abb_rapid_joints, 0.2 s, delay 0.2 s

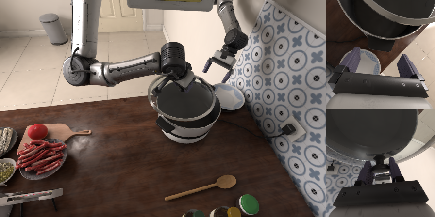R joints 33 15 -70 119 62 -94 132, 248 62 265, -35 33 -88, -69 -72 1, 41. L joints -63 7 11 143 41 -58 125, 110 232 199, 41 -39 -83, -69 -73 0, 94. Torso joints 511. Base. Camera 721 -39 705, -62 4 -78, 1 100 4
T_ROB_R: MoveAbsJ [33.0,14.6,-69.7,118.8,61.9,-94.4,132.2], vmax, fine, tool0;
T_ROB_R: g_MoveTo 41.1;
T_ROB_L: MoveAbsJ [-63.0,6.6,11.3,143.1,41.2,-58.4,124.9], vmax, fine, tool0;
T_ROB_L: g_MoveTo 94.0;
Set_torso [511.5];
Set_base [0.0,0.0,0.0];

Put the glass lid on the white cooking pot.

T_ROB_R: MoveAbsJ [32.4,9.8,-71.7,111.6,58.9,-91.8,130.3], vmax, fine, tool0;
T_ROB_R: g_MoveTo 31.7;
T_ROB_L: MoveAbsJ [-62.9,6.6,11.3,143.0,41.3,-58.3,124.9], vmax, fine, tool0;
